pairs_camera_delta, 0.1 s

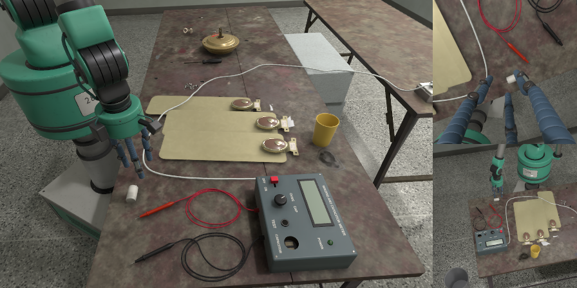R -213 55 730, 4 72 70, 35 64 -68, 58. Camera 663, -3 -73 -69

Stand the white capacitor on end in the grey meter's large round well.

position x=-24 y=+41 z=+8 rotation rx=-0.6 ry=+5.7 rz=+6.4
